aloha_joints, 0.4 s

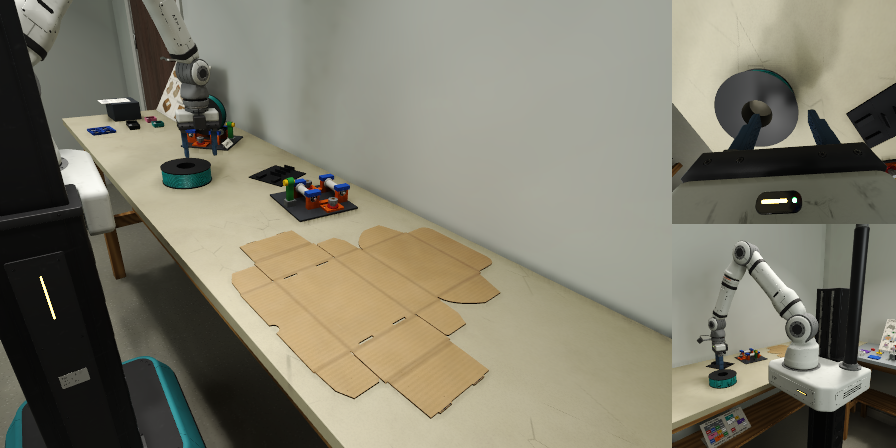R joints 65 36 118 0 26 -57, 252 -417 902, 0 1 -100, -16 -99 -1, 67. Torso joints 571. Base. Camera -932 -67 1294, 72 -52 -46, -56 -82 5
[1.140, 0.630, 2.063, 0.004, 0.453, -0.987, 0.61, 0.571, 0.000, 0.000, 0.000]

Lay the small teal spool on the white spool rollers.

[1.147, 0.659, 2.064, 0.007, 0.424, -0.993, 0.61, 0.571, 0.000, 0.000, 0.000]
